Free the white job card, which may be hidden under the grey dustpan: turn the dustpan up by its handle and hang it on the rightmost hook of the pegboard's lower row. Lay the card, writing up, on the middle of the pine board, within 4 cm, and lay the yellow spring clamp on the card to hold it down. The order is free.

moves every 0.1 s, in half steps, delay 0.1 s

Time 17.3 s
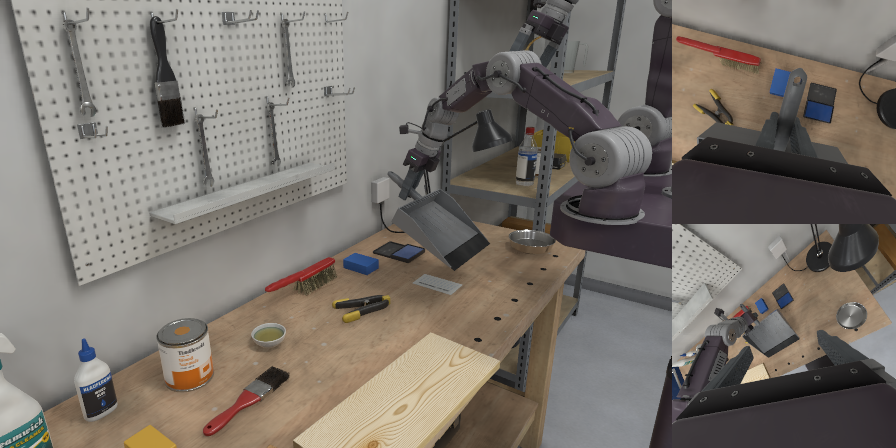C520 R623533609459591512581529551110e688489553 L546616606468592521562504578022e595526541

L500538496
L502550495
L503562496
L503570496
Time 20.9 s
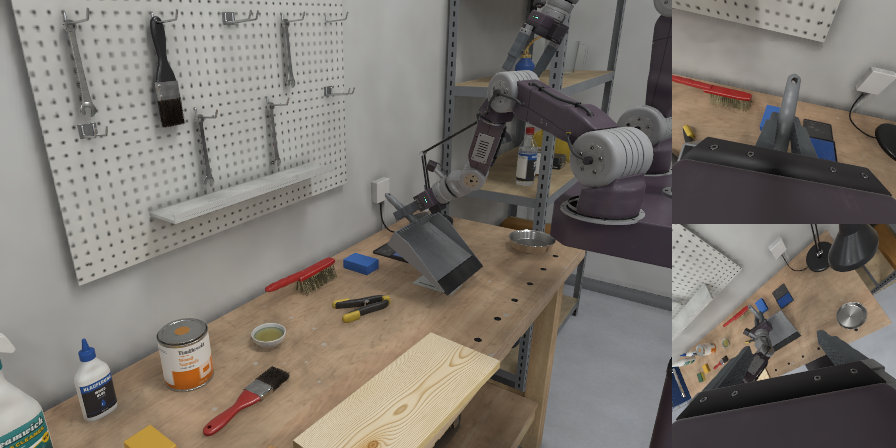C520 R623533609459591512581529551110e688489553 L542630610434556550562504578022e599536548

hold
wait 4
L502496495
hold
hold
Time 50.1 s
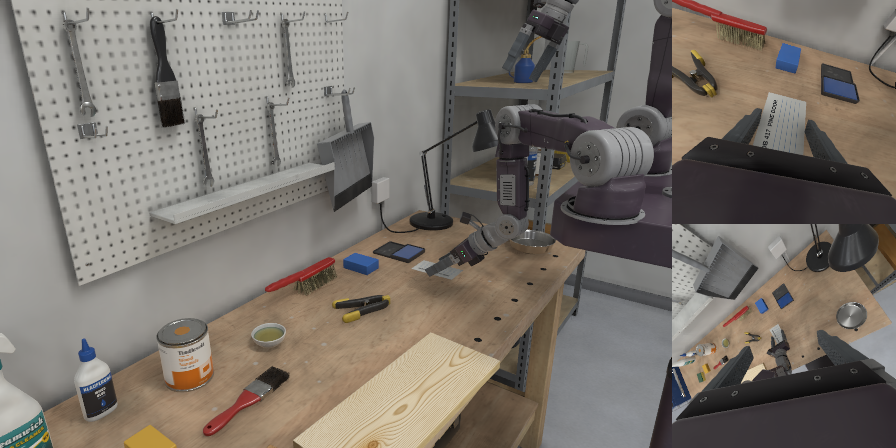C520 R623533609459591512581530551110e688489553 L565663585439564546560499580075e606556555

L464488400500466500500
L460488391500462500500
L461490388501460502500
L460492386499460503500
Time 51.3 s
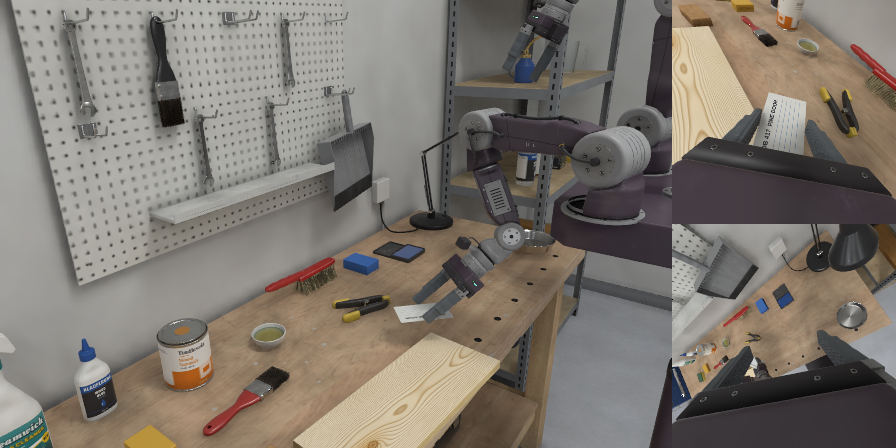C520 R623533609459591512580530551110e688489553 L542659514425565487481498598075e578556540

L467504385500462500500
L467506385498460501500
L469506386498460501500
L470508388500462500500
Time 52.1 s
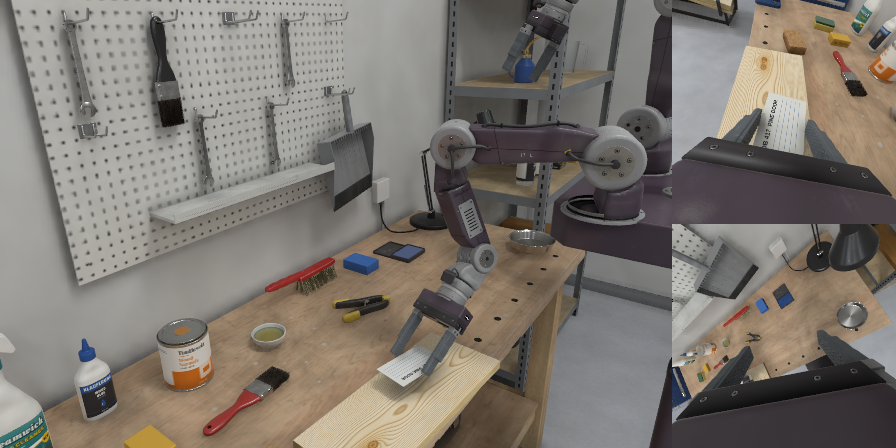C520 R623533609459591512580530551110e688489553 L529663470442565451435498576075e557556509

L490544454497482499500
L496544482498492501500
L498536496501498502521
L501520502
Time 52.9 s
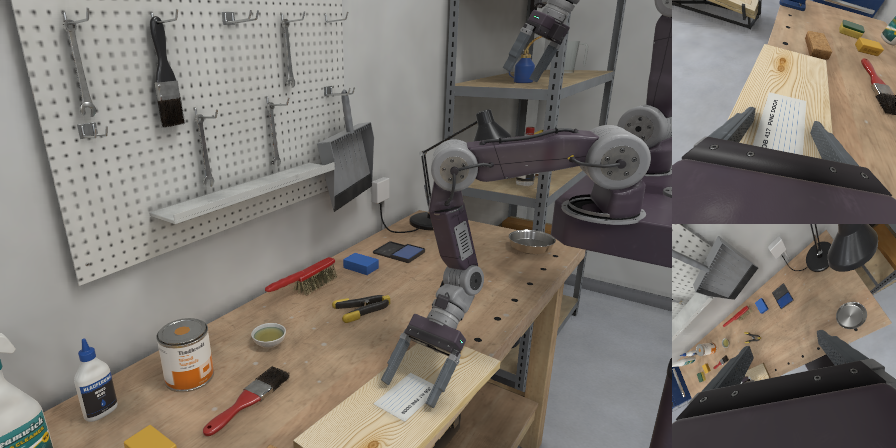C520 R623533609459591512580530551110e688489553 L527672461447564444427500568096e555566501

hold
hold
L503488505
L507464510
L506436526502502499500
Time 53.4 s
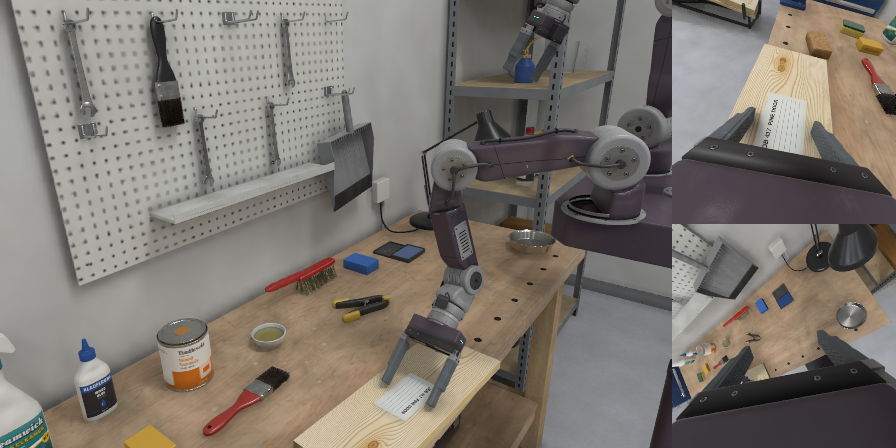C520 R623533609459591512581529551110e688489553 L527671461448564444427500568096e555565501

L506426546500506500500
L502436572500510500500
L497454592501512502500
L491466604498514501500
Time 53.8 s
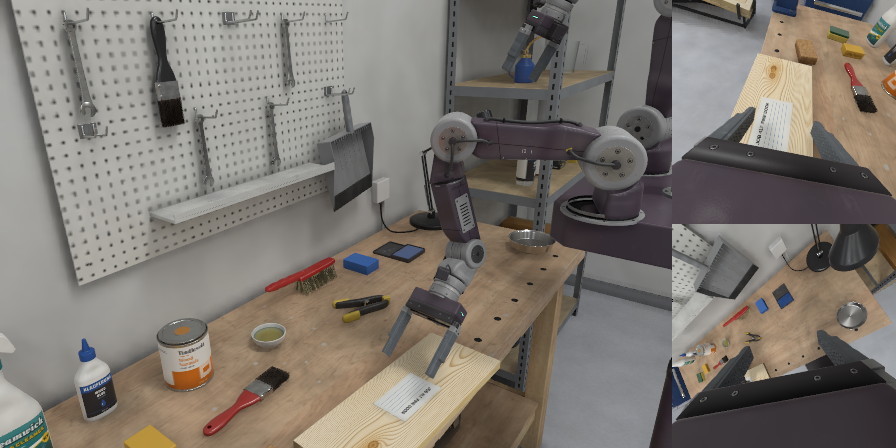C520 R623533609460591512581529551110e688489553 L528657473445565448431499572096e559549513

L489470604498514501500
L489474604500514500500
L488478607501514502500
L490484606500516500500
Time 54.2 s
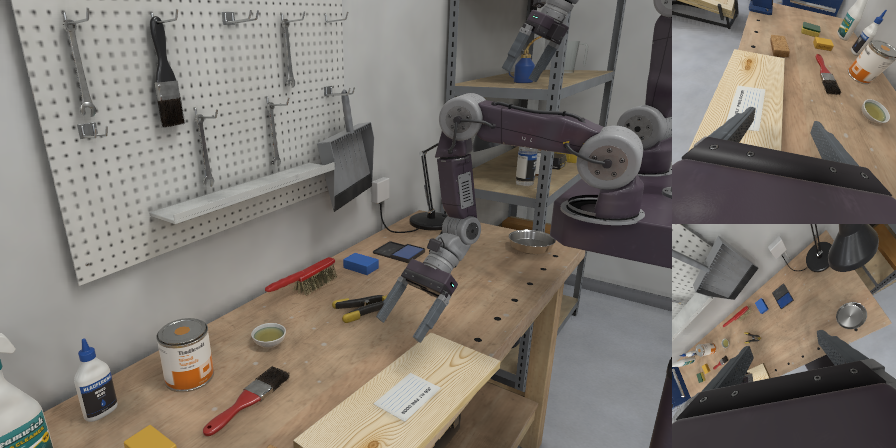C520 R623533609460591512581529551110e688489553 L525651495440564453438499579096e569544528

L490486606500516500500
L490490606500516500500
L490494606501516502500
L490498606501516502500
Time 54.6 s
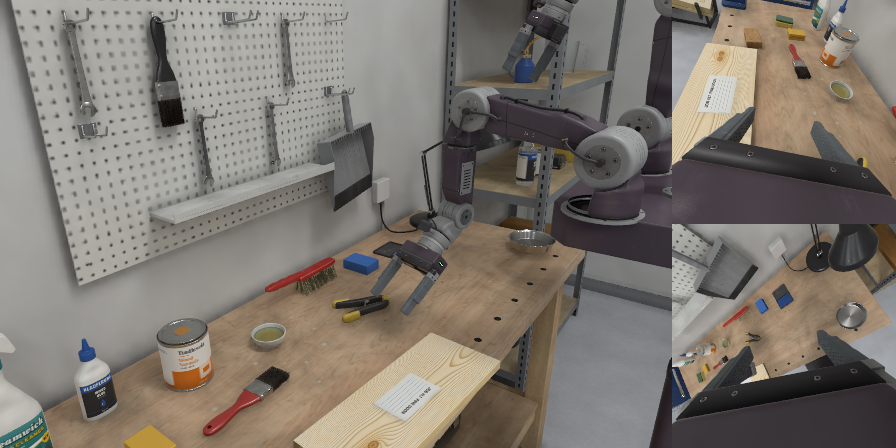C520 R623533609460591512581529551110e688489553 L523649518434564460447500585096e577543537

L491502608503516501500
L491506608502516499500
L492510605500516500500
L491514604501516502500
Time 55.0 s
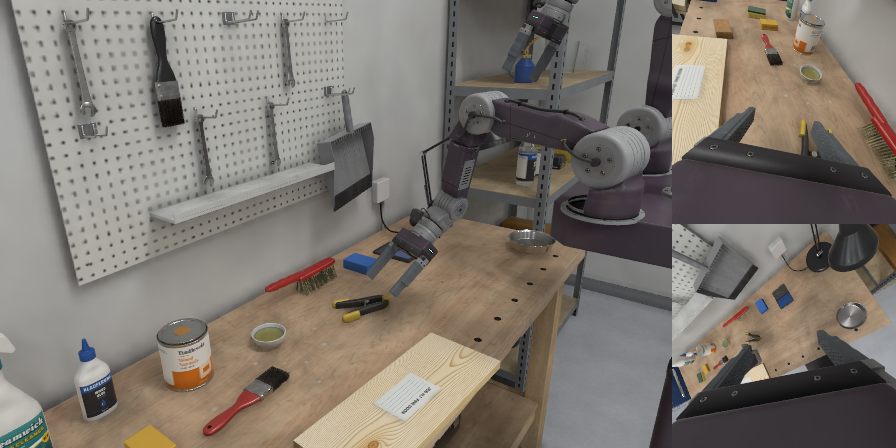C520 R623533609460591512581529551110e688489553 L521650538431564466456499590096e582547542

L490524597501514502500
L487544568503510501500
L487562535503508501500
L487560510
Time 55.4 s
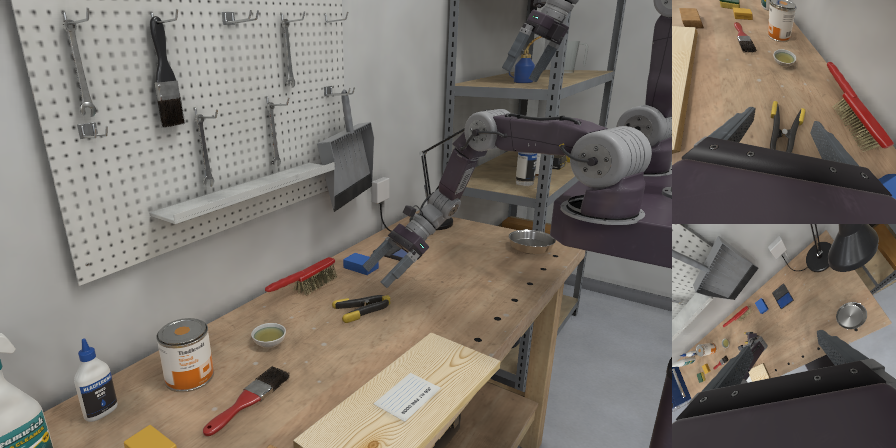C520 R623533609459591512581529551110e688489553 L518657558428563472464499593096e586563546

L491546500
L496524495
hold
hold
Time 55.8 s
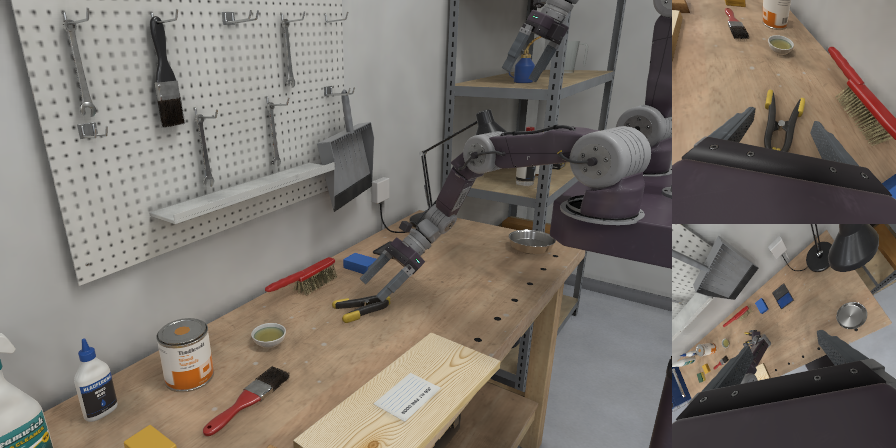C520 R623533609459591512581529551110e688489553 L517665559427563474465499594096e586570545

L501498497500500500500
hold
hold
L491512495500500500496
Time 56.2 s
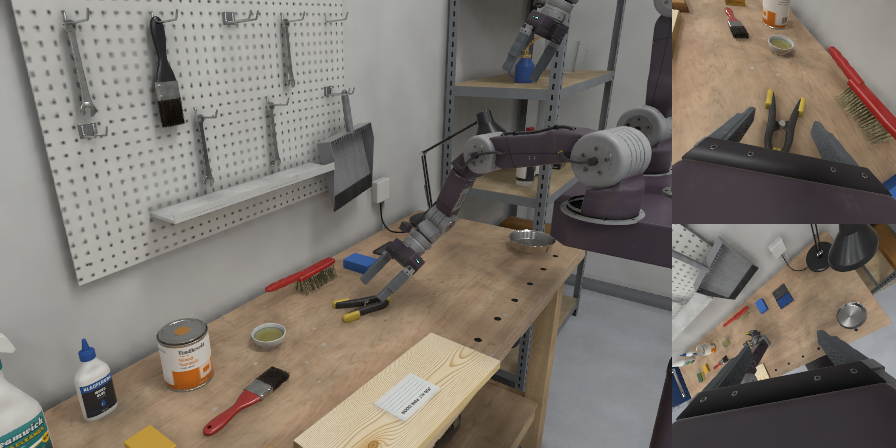C520 R623533609459591512581529551110e688489553 L517665559427563474465499594096e586570545

L483524492500500500488
L482536491
L488540492500500500496
L494536496
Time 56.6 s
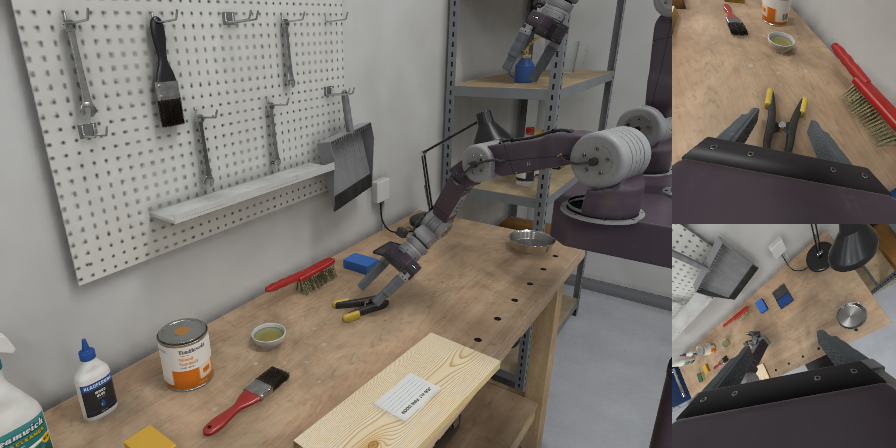C520 R623533609459591512581529551110e688489553 L514670558427563473465499594084e585577543

L499526498
L502514499
hold
L500500500
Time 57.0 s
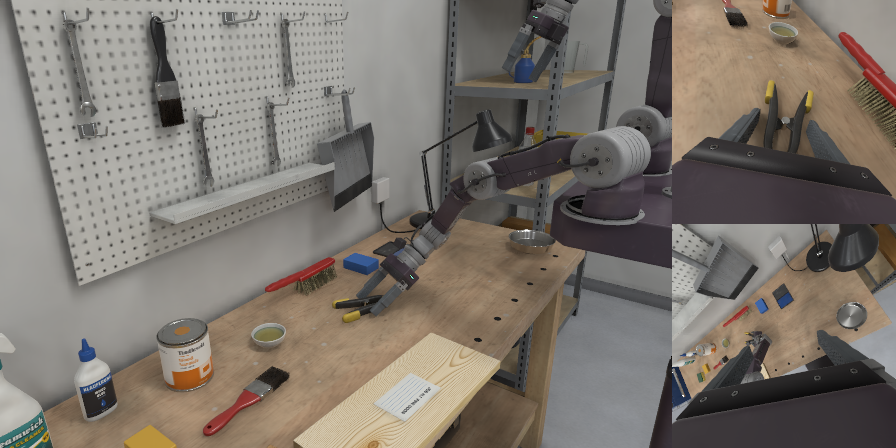C520 R623533609459591512581529551110e688489553 L513676557427563473465500594080e586585541

L500498500502502499468
hold
L501498497501500502500
hold
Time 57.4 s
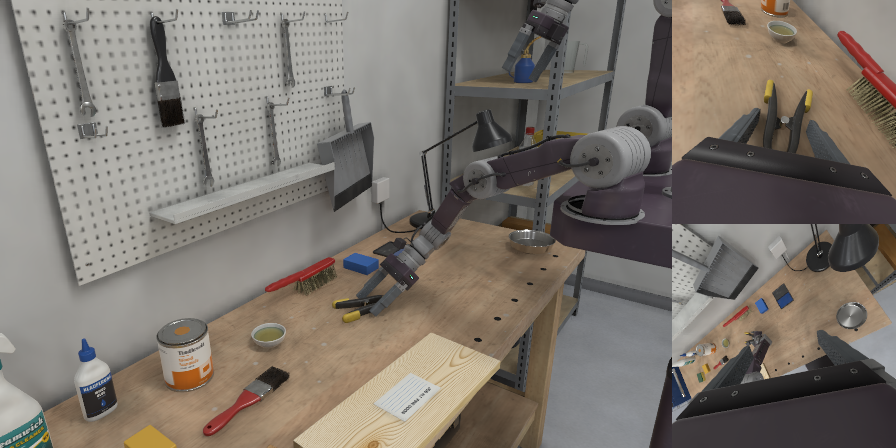C520 R623533609459591512581529551110e688489553 L513676557427564474466499594058e586584541

hold
hold
L501496497
L502484495
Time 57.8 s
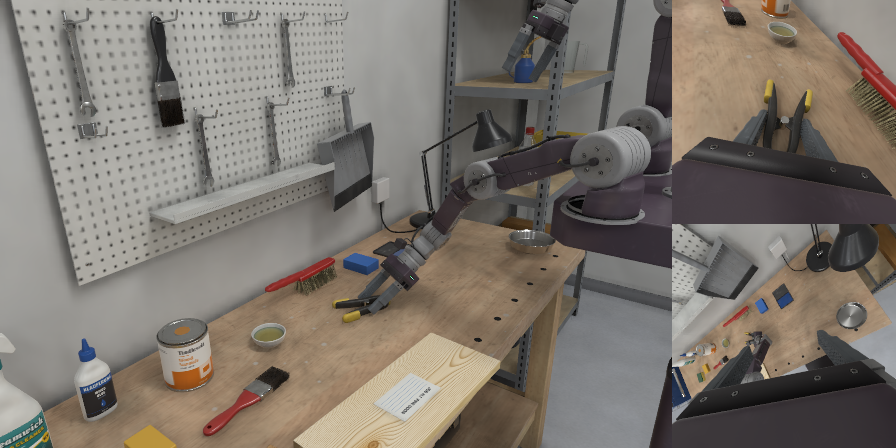C520 R623533609459591512581529551110e688489553 L513676557427563474465499594058e586585541

L501466493
L501444488
L504430485
L504434485
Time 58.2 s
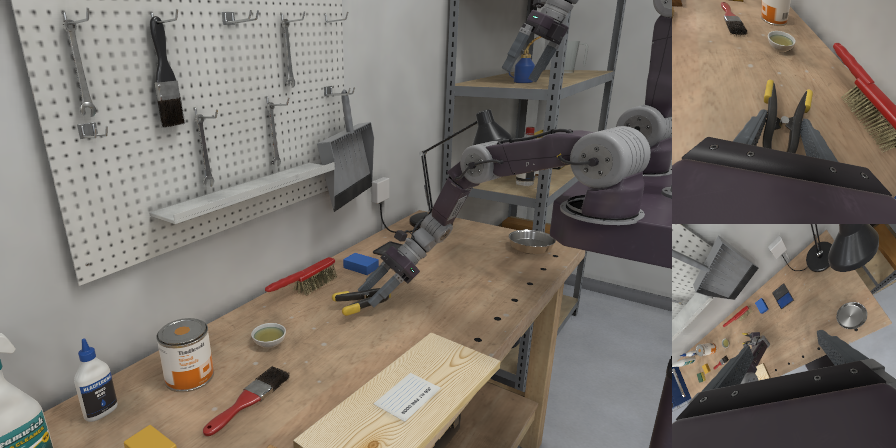C520 R623533609459591512581529551110e688489553 L513666556427563475466498594058e584570544

L500452487
L500474491
hold
hold
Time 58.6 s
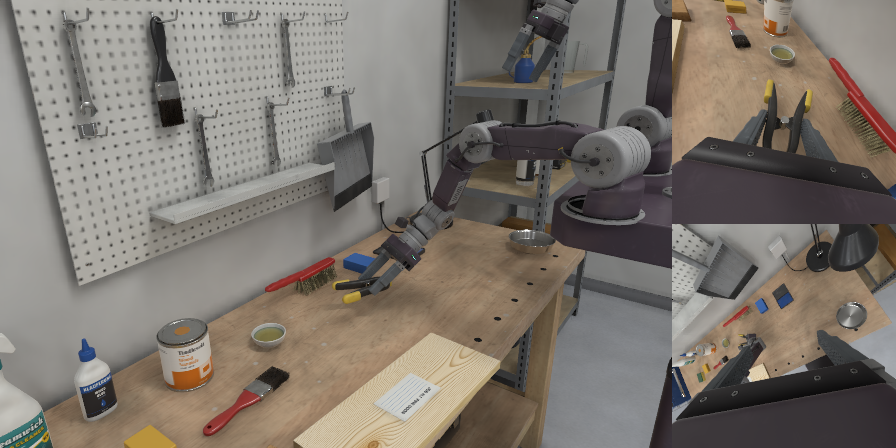C520 R623533609459591512581529551110e688489553 L513660554427563474466499594058e583563544

hold
L505494473500496500500
L510490445500492500500
L512486417500488500500
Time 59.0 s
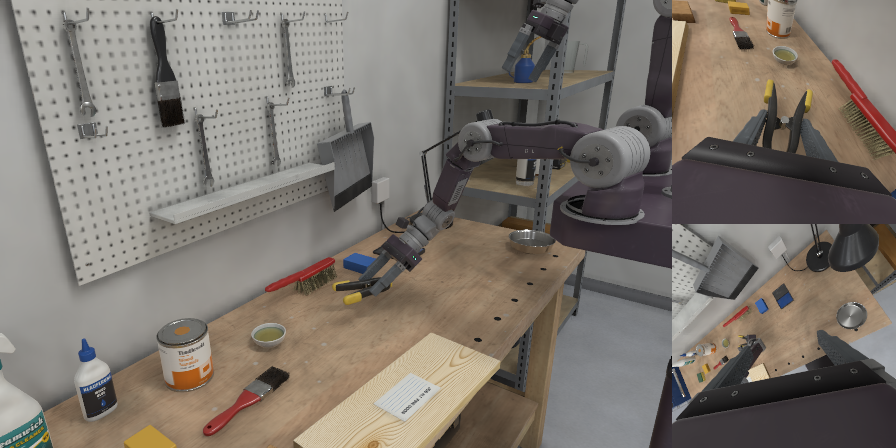C520 R623533609459591512581529551110e688489553 L514660551427563473464499593058e583562544

L516486398499486498500
L518486388499484498500
L519490385498482501500
L518492383498482501500
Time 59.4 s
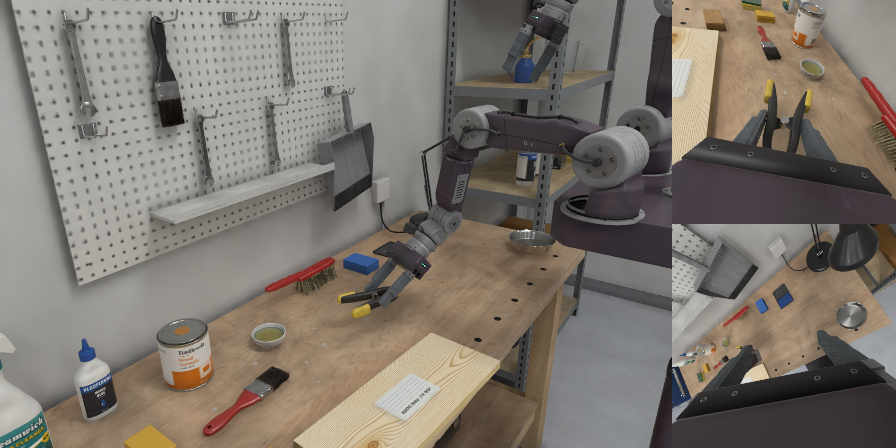C520 R623533609459591512581529551110e688489553 L517657530431564466455498589058e578554539

L518494383498482501500
L519498385498482501500
L519500385498482501500
L521504384500484500500
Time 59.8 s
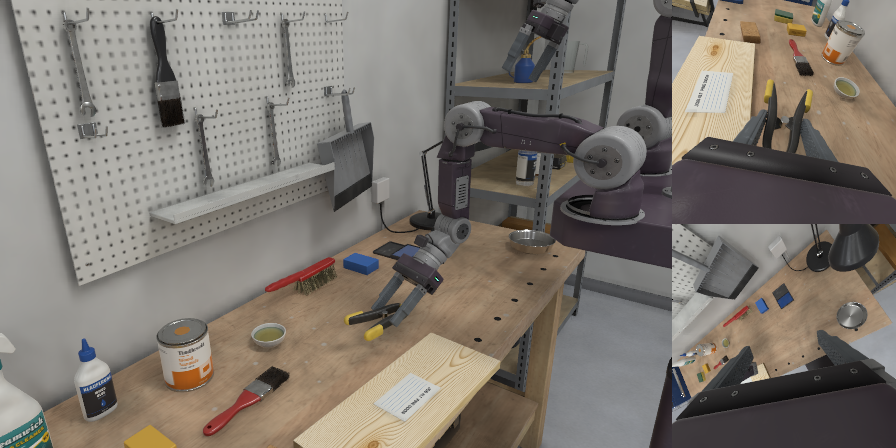C520 R623533609459591511581530551110e688489553 L521657503436563457443499582058e569550530

L521506384500484500500
L522508386497482499500
L520510387497482499500
L519514390500484500500
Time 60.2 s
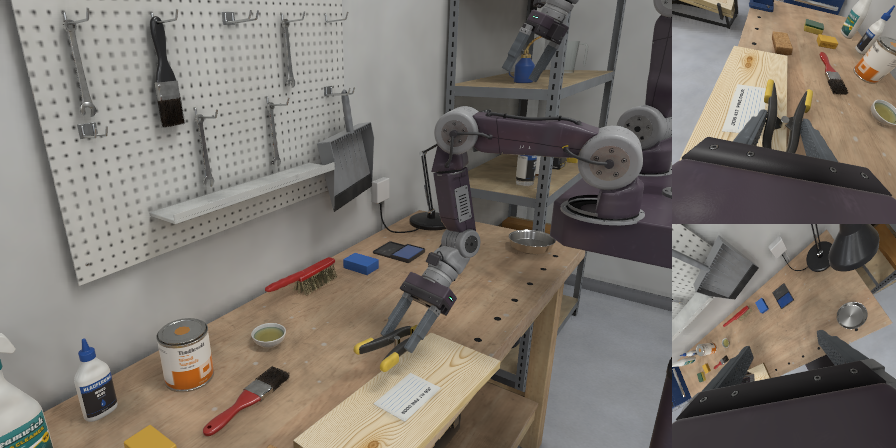C520 R623533609459591512581530551110e688489553 L525659479442564449434499575058e560552516

L520518396500486500500
L515532423498488501500
L511548453498492501500
L507546481
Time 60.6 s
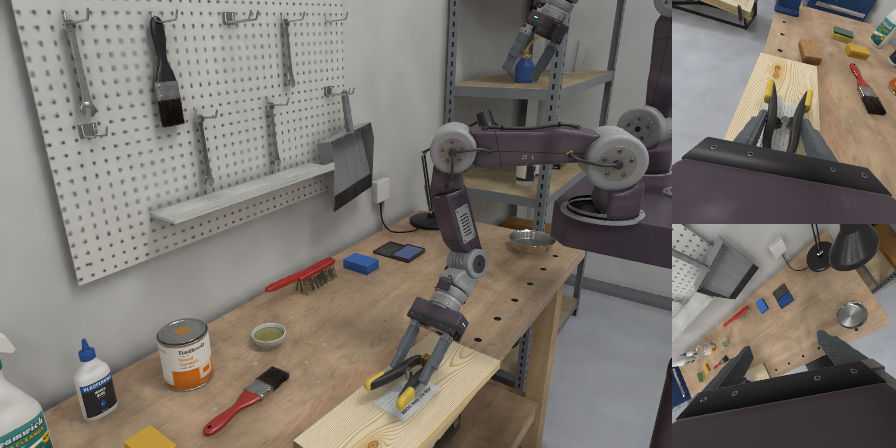C520 R623533608459591512581529551110e688489553 L528665463446564445428499570058e555557504

L504536498500500500528
L502520504
hold
hold
